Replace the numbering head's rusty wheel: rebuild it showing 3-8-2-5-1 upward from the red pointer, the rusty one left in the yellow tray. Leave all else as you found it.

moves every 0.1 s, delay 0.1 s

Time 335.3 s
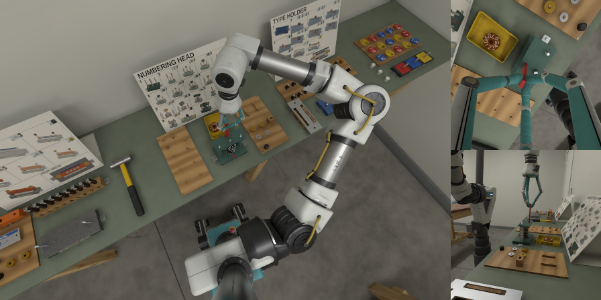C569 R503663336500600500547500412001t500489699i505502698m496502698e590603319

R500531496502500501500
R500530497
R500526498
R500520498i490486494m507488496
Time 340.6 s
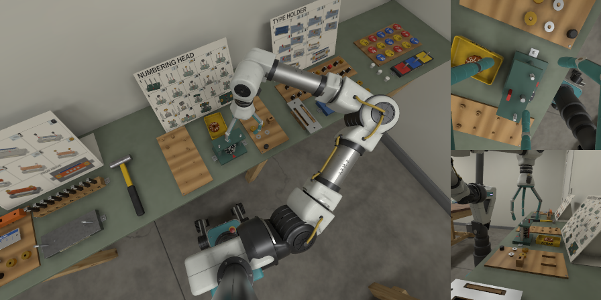C569 R517674340500600500532500405108t500440700i552530700m447531700e603612316

R519500504500507500500t500511500i490495500m510494500
R520500504500507500500t500511499i490494499m510494499
R520500505500507499500t500512488i490494490m510494493e517507490
R521501505500507499500t500512478i490494480m510494483e516507490
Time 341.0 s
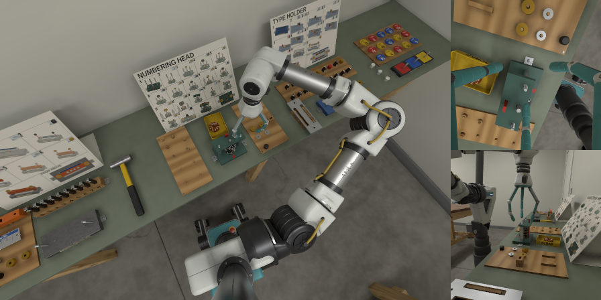C569 R524674341500600500525500403076t500456699i538522699m460523699e608615313

R522503505500508499500t500512472i490494472m510494473
R525507506500509500500t500511481i491495479m509495477
R527512506500509500500t500510492i492495490m509495487
R527521507500509500500t500501499i498499499m502499500
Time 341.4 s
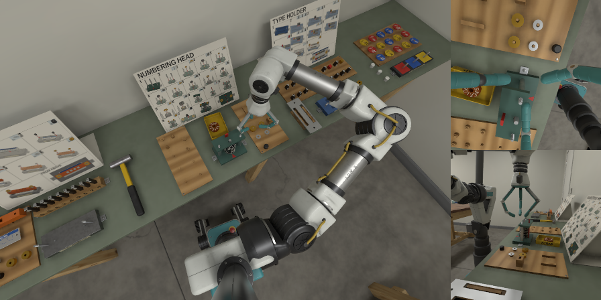C569 R531676344500600500517500401045t500472669i525514670m474515671e612617311

R525530506500508500500t500514493i484491492m516491491
R519541504501506499500t500502499i498499499m502499498
R513550502501504499500t500510496i490494495m511493494e513520493
R506556500t500495504i506503504m495503504
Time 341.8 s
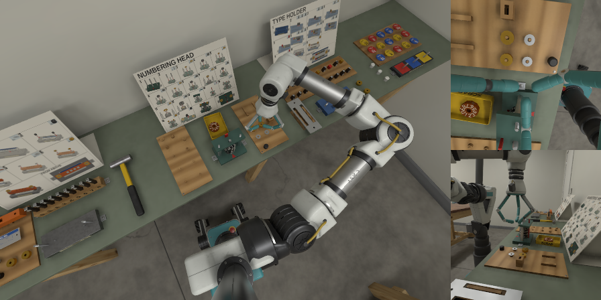C569 R539685346500600500508500400019t500483664i513508664m486508664e618624308

R502558499500502500500i505503503
R500551498t500494503
R500541498
R499524498
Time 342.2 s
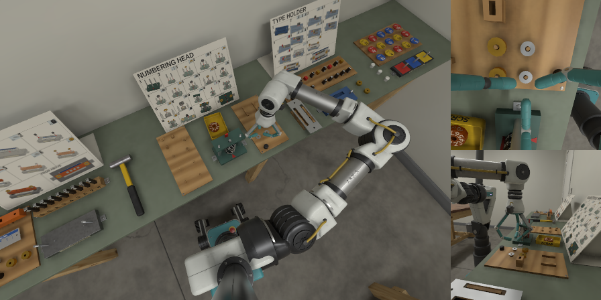C569 R541704346501600500505500400030t500478668i518511667m482511668e620629307

R498512498m498500500
Rm499500500
hold
R500499499
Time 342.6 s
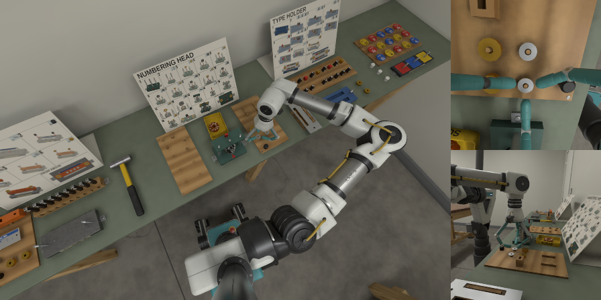C569 R540710346500600500505500400031t500478668i519511667m481511668e620631308

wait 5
R500501499
R500504499
R500506498
R499506498
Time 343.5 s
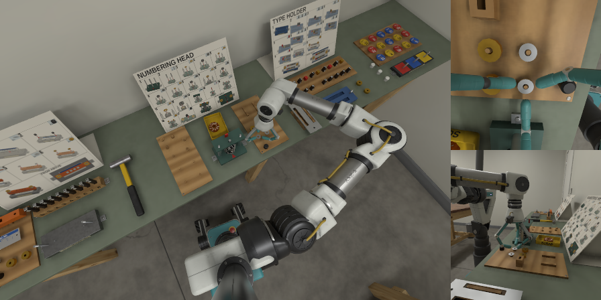C569 R541711347500600500505500400031t500478668i519511667m481511668e620632308

R499504498
hold
R499500499
Rt500503500i498499500m503499500
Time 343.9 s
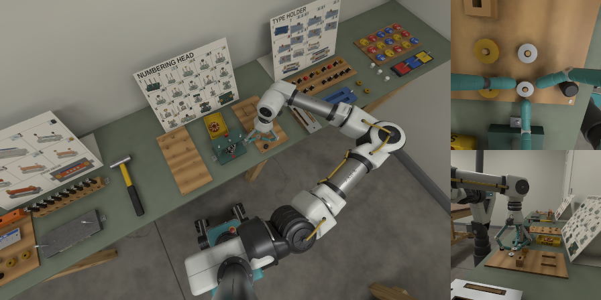C569 R541713346500600500505500400031t500478668i519511667m481511668e620632308

Rt500505500i496498500m505498500
Rt500505500i496498500m505497500
Rt500504500i496498500m504497500
Rt500507496i492496496m507495496
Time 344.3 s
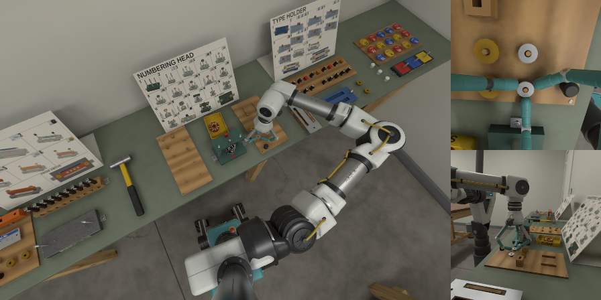C569 R541713346500600500505500400021t500483668i515509667m486508668e620632308

Ri493496496m507496496
Rt500502499i496498498m504498498
Rt500503499i496497498m505498497
Rt500504498i495497497m506497497
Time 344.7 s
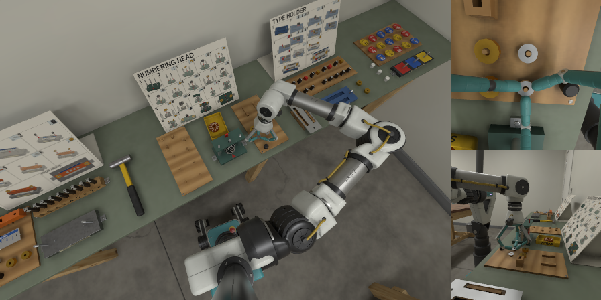C569 R541713346500600500505500400017t500486666i513508667m487507667e620632308

Ri494496497
R499498499t500505497i493496496m507497496
R499495499t500506497i492496496m508496496
R499490499i492495495m508496495
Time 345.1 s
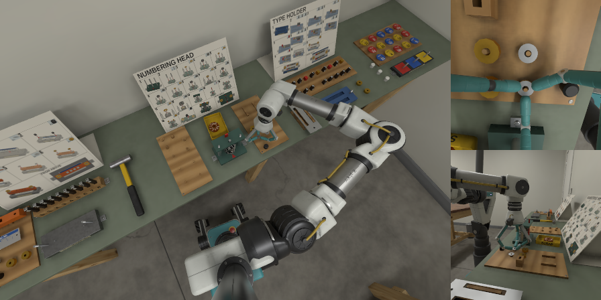C569 R541713346500600500505500400017t500486666i513508667m487507667e620632308

R500483498
R500476498
R500468498e501491496
R499461499
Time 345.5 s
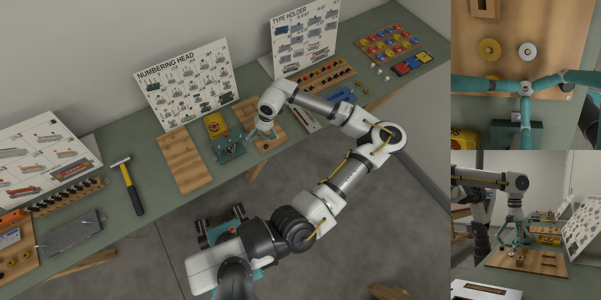C569 R541709346500600500505500400017t500486666i513508667m487507667e620631307

R497457498500499500500
R494456497500498500500t500507496i491495495m509495495
R489458494500497500500
R483461491500495499500i490495495
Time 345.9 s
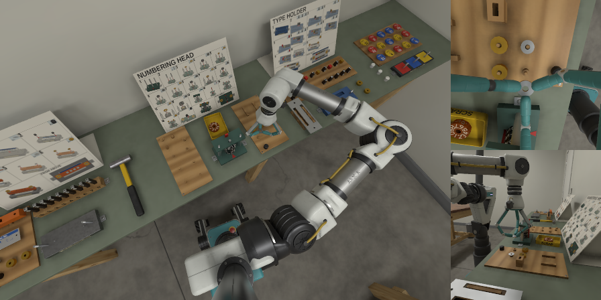C569 R540696346500600500506500400017t500486666i513508667m487507667e620627307

R476467487500493499500m510495495
R470474484500491500500i490494495e482480510
R465482482500490500500
R462489481500489500500
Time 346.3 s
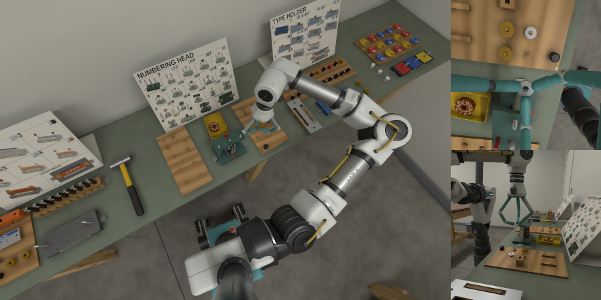C569 R532684342500600500514500401017t500486666i513508667m487507667e613619310

R460494480500489500500
R459497479500489500500
R460498479500489501500
R460499479500489501500e473488514
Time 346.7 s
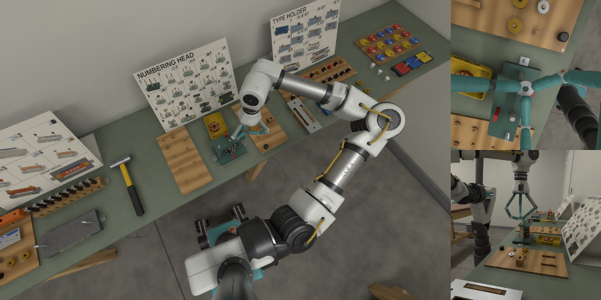C569 R521682337501600500525500403017t500486666i513508667m487507667e606615315

R460499479500489501500e472487513
R460499480500489500500
R460499480500489500500
R461500480499489500500
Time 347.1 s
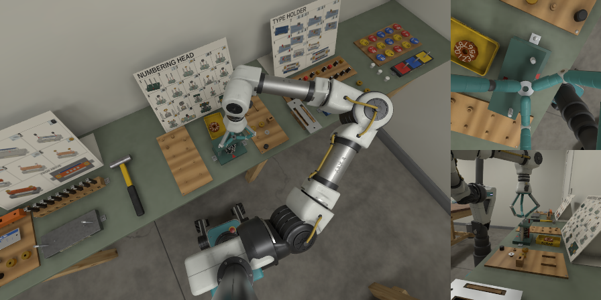C569 R506682330501600501539500408017t500486666i513508667m487507667e592609321

R466503482499490501500
R474507486500492501500
R484507491
hold
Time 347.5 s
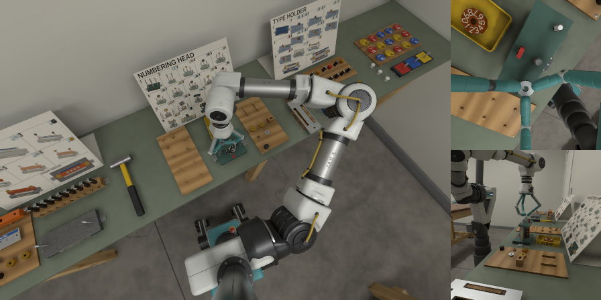C569 R497683325501600500548500412017t500486666i513508667m487507667e585607324

hold
hold
hold
R499499498
R499500498
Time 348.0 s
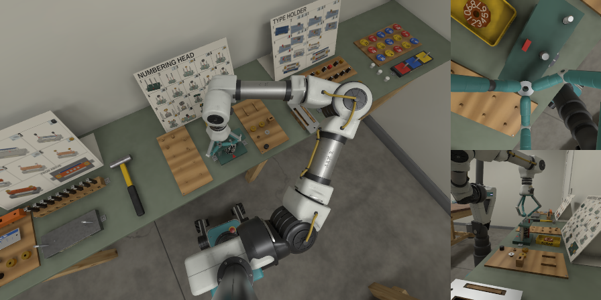C569 R495684324500600500549500413017t500486666i513508667m487507667e584608325

R499502497
R499504498
R499506498
R499507499
R499509498
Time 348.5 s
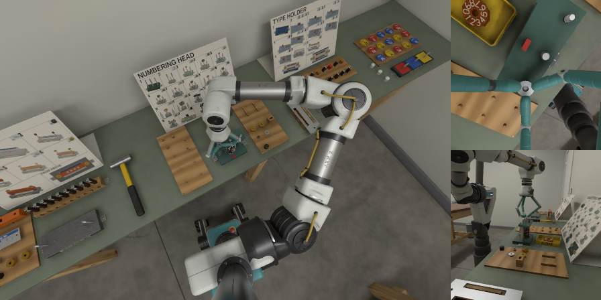C569 R495686323500600500549500413017t500486666i513508667m487507667e583608325

R499509499e501501500
R500507499e501502500
hold
hold
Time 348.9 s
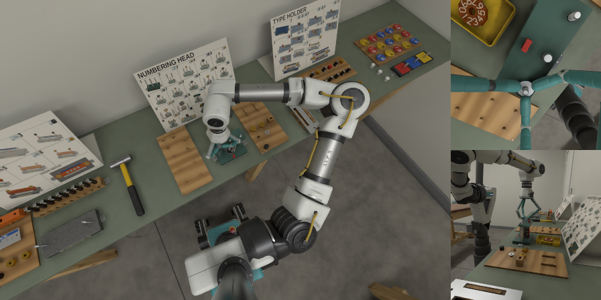C569 R495689323500600500549500413017t500486666i513508667m487507667e583608325

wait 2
Rt500503499i495497498m505498498
Rt500501500i499500500m501500500
Rt500499500i501500500m499500500
Rt500498500i502501500m498501500
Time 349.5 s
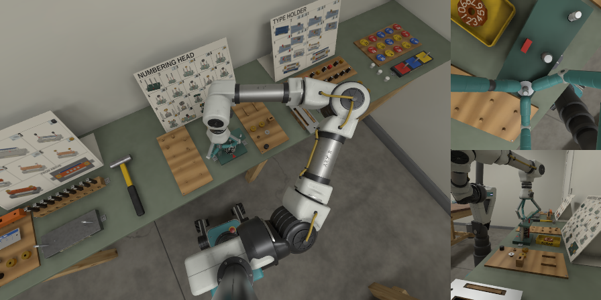C569 R495689323500600500549500413017t500486666i513508667m487507667e583609326

Rt500497500i503501500m498501500
Rt500494500i504503500m495503500
Rt500495500m496503500
Rt500497501i502501500
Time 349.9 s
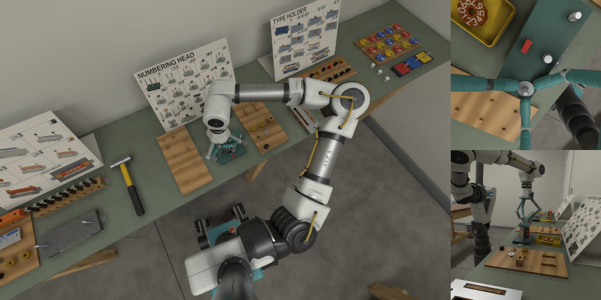C569 R495689324500600500549500413026t500480666i517510667m483509667e583609326

Rt500499501
hold
R499494498
R499485498
R506479502500498500500
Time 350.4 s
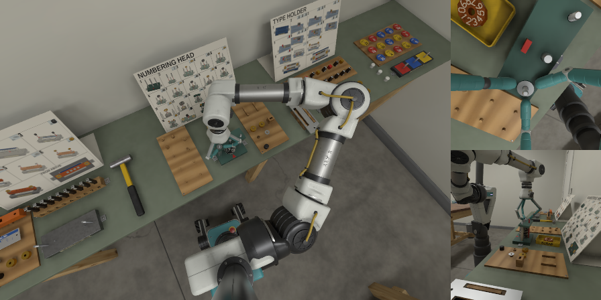C569 R495689323500600500549500413030t500479667i518511667m481510667e583609325

R520479509500495500500
R536484517500493499500
R548491523500491500500e547517483
R554495526500489500500e550521480
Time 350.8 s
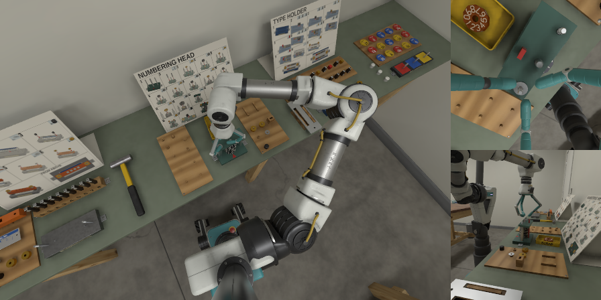C569 R502682327500600500554500416030t500479667i518510667m481510667e593610322

R557498527500488500500e550524478
R558499528500488499500e545525478
R558499528500488499500e544525476
R557499527501488499500
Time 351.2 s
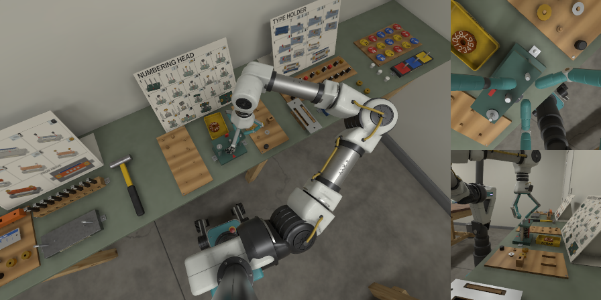C569 R518682336499600500563500423030t500479667i518510667m481511667e605616316

R557500527501488499500
R556505527501489499500
R553514526500489499500
R545526522500491499500
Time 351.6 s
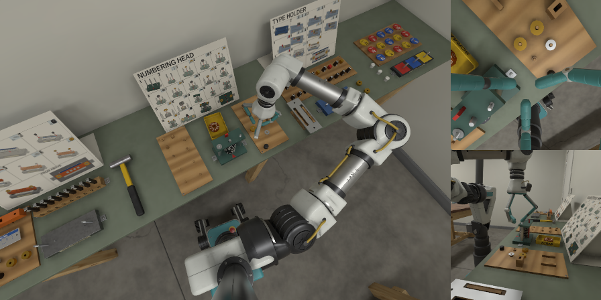C569 R537682345499600500573500432030t500479667i518510667m481511667e617624309

R535539516500493499500
R522548510501495499500e514520488
R512553504e510518492
R504549500e506513495
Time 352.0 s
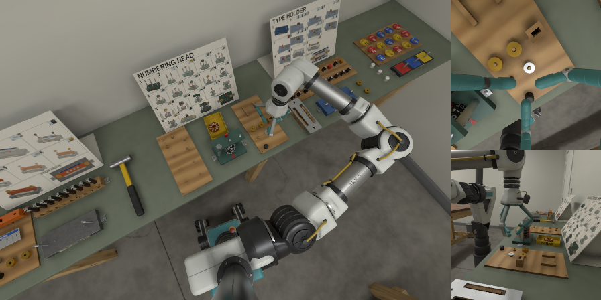C569 R550694352500600500579500439030t500479667i518510667m481511667e624632304

R501541499
R499527499
R499515498
hold
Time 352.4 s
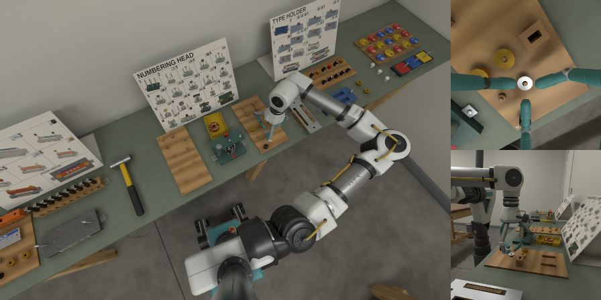C569 R551710353500600500580500440030t500479667i518510667m481511667e625636303

hold
hold
hold
R499501499
R499503499
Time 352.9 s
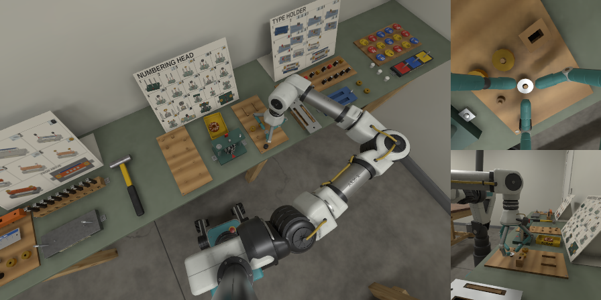C569 R551711353500600500580500440030t500479667i518510667m481511667e625636303

R500506499
R500506498
R500504498
hold
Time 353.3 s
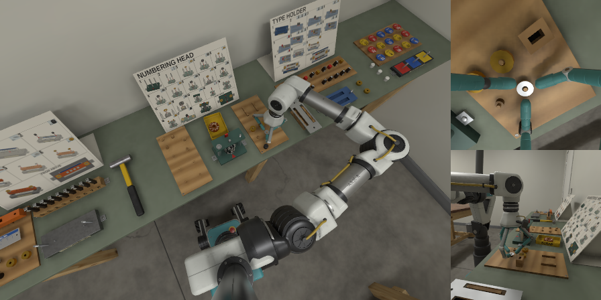C569 R552713353500600500580500440030t500479667i518510667m481511667e625637303

hold
Rt500503500i498499500m502499500
Rt500505500i496498500m504498500
Rt500505500m504498500
Rt500504500i496498500m504498500
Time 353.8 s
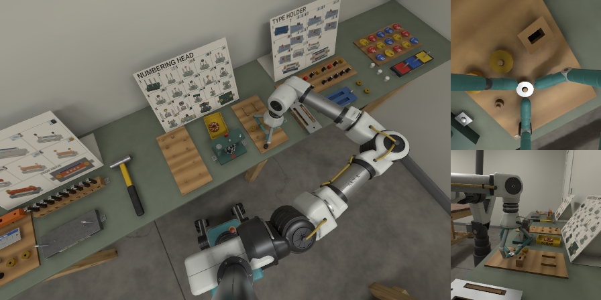C569 R552713353500600500580500440025t500482667i516509667m483509667e625637303

Rt500507496i492496496m508496496
Rt500501500i499499500m501499500
Rt500503499i496497498m505497498
Ri495497497m505497497
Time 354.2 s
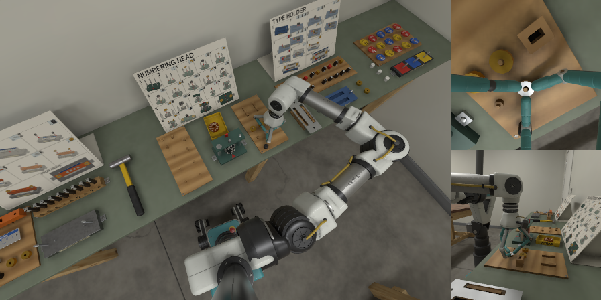C569 R552713353500600500580500440017t500486666i513508667m487508667e625637303

Rt500505498i494496497m506496497
Rt500506497i493496496m507496496
Ri492496496m508496496
Rt500507497i491495496m509495496
Rt500507496m509495495
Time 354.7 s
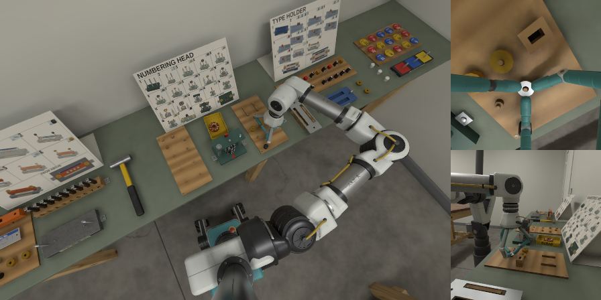C569 R552713353500600500580500440016t500486666i513508667m487508667e625637303

R499495499t500506497i492495496
R499490499i493496496m508496496
R499482499t500505497m507496496
R499475499t500505498i494496497m506496497
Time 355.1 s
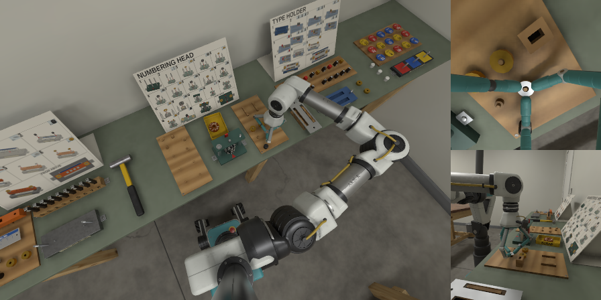C569 R552711353500600500580500440016t500487666i513508667m487508667e625637303

R499467499t500504498
R499461498
R497457497500499500500i494497497m506497497
R494455496500498500500i495497497e497487501
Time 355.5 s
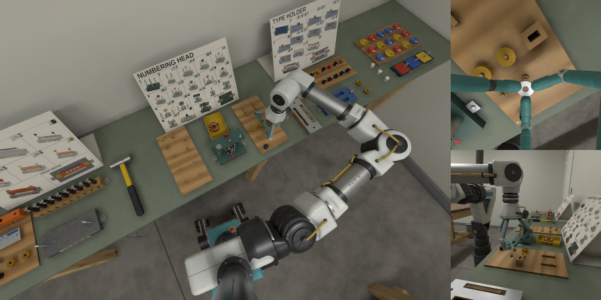C569 R551701353500600501580500440016t500486667i513507667m487507667e625634303

R488457494500496500500m505497497e493485505
R482460491500495500500e490482507
R474467487499492500500
R468475484500490500500
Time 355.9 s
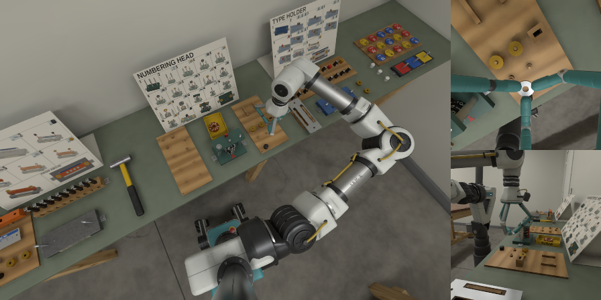C569 R548687351500600501582501443016t500486667i513508667m487507667e622628305

R463484482500489500500
R460490481500488500500
R459495480500488500500
R459497480499487500500
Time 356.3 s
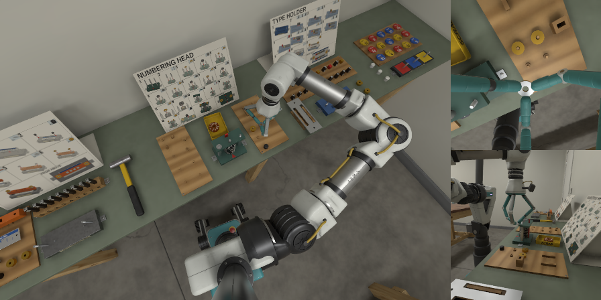C569 R538682346500600501588500453016t500486667i513508667m487507667e617624309

R459499480500487500500e477487516
R460499481500487500500e477486515
R465504482500489500500
R472507486500492501500
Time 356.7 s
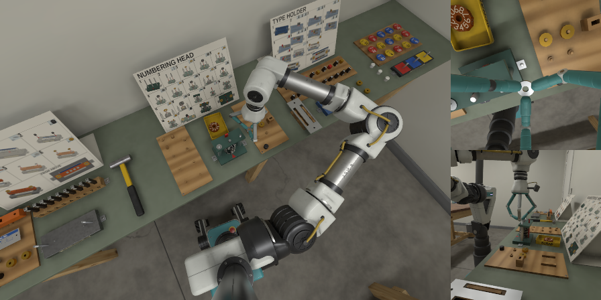C569 R524682340501600500594500467016t500486667i513508667m487507667e608619315

R483507491500495501500
hold
R497500497
hold
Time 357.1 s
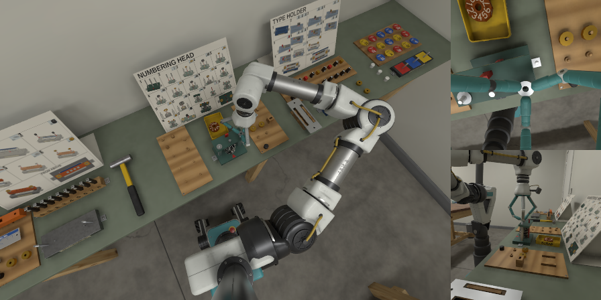C569 R518684337500600500596500474016t500486667i513508667m487507667e604618318

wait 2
R500499498
R500500498
R500502498
R499504498
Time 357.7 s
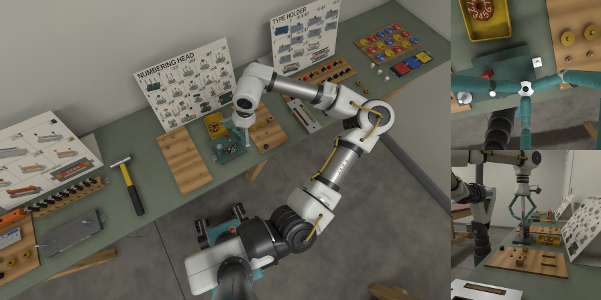C569 R517685336500600500597500474016t500486667i513508667m487507667e604618318

R499506498
R499507499
R500508499
R500509499
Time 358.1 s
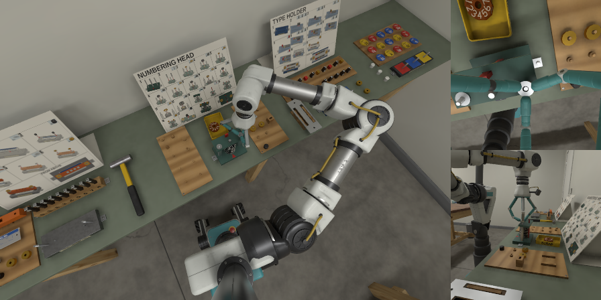C569 R517687336500600500597500474016t500486667i513508667m487507667e604619318

hold
R499503498
hold
hold
